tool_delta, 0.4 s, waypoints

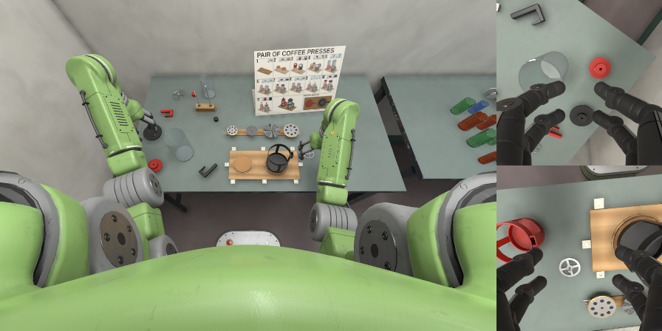R 266 698 359, 0 100 0, -100 0 6, 79, tips 19 -48 147, 18 48 147, -18 47 147, -18 -48 147. L -375 587 390, 0 100 0, -87 0 -50, 31, tips 19 24 147, 18 -23 147, -18 -24 147, -18 24 146. Base. Head 0 66. Camera 847, 0 91 41, 100 0 0

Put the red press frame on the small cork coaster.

R504448510501500572501t500499500i500500500m500501500r500501501 L500500500500500500501i500500500m500500499r500500500 B500500500 E500500
